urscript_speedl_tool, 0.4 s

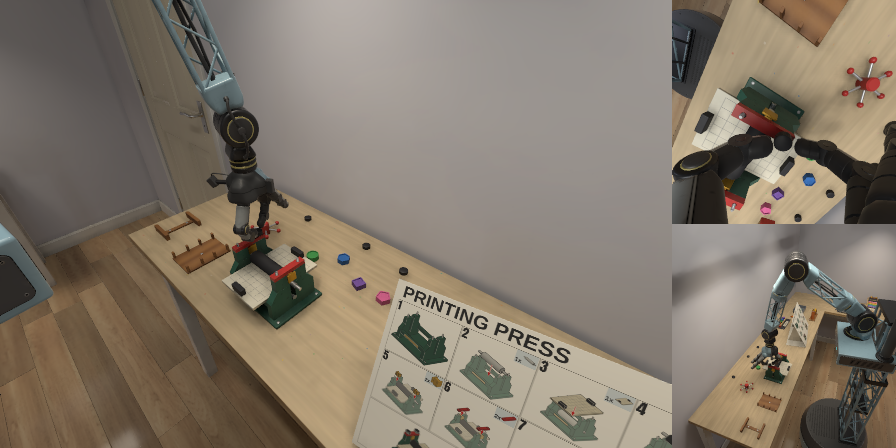R -221 497 713, 0 100 0, 24 0 97, 25, tips 0 -25 158, 30 125 157, 0 23 160, -30 123 159. Base. Camera 640, -2 56 83, 100 3 0

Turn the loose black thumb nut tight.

speedl(in_tool([0.004, -0.003, -0.001, 0.01, 0.00, -2.11]), a=5)
rq_move(229)
set_thumb([0.000, 0.012, 0.000])
set_index([0.000, 0.000, 0.000])
set_middle([0.000, -0.013, 0.000])
set_ring([0.000, 0.000, 0.000])
set_base([0.000, 0.000, 0.000])
